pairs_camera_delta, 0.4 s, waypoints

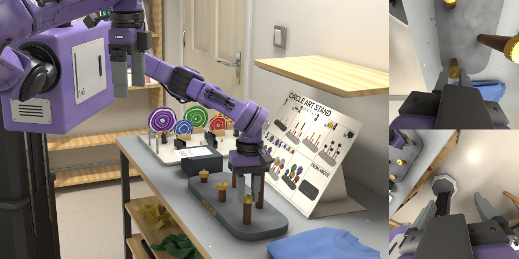R -135 -91 1070, 0 95 30, -23 29 -93, 94. L 137 173 1316, 0 95 30, 98 -5 18, 27. Base. Camera 665, 0 -95 -30

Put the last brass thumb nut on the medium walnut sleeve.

R: position x=+1 y=+0 z=+0 | L: position x=+1 y=+2 z=+1 rotation rx=+0.0 ry=-0.5 rz=-0.1 grip=+11 | base forward=+0 left=+0 turn_left=+0.0
